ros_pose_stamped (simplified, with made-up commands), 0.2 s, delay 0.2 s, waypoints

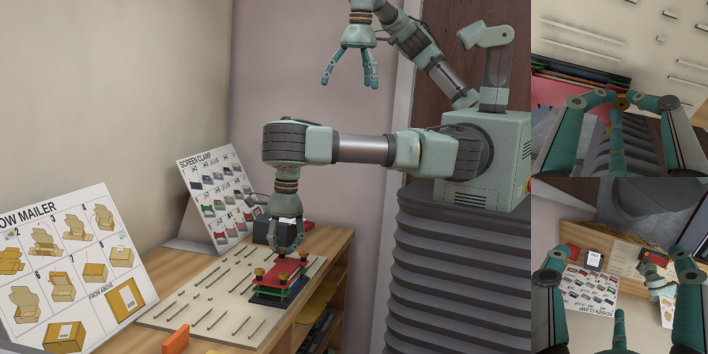R 382 2 512, 0 0 -100, 0 100 0, 142, tips 0 -82 147, 71 41 147, -71 41 147. L 451 223 89, 1 1 -100, 85 -53 0, 18, tips 0 19 145, 14 -4 143, -12 -14 144. Base. Camera -282 1517 577, 51 -84 -20, -85 -53 6
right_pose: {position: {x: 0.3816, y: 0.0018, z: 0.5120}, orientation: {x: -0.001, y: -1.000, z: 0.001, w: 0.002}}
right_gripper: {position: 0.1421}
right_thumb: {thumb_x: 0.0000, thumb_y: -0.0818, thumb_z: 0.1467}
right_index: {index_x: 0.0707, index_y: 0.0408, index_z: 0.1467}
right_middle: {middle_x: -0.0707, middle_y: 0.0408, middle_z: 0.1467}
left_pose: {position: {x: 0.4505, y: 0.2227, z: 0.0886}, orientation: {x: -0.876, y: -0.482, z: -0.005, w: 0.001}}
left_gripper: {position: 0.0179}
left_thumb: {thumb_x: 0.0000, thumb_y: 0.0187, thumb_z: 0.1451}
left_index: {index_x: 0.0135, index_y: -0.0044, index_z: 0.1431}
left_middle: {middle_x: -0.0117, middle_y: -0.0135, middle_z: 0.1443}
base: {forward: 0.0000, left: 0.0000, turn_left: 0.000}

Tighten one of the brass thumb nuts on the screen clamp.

right_pose: {position: {x: 0.3813, y: 0.0015, z: 0.5120}, orientation: {x: -0.001, y: -1.000, z: 0.000, w: 0.002}}
left_pose: {position: {x: 0.4497, y: 0.2209, z: 0.0873}, orientation: {x: -0.806, y: -0.592, z: -0.004, w: 0.001}}
left_gripper: {position: 0.0231}
left_thumb: {thumb_x: 0.0000, thumb_y: 0.0211, thumb_z: 0.1451}
left_index: {index_x: 0.0158, index_y: -0.0054, index_z: 0.1431}
left_middle: {middle_x: -0.0139, middle_y: -0.0147, middle_z: 0.1444}
base: {forward: 0.0007, left: -0.0001, turn_left: 0.000}
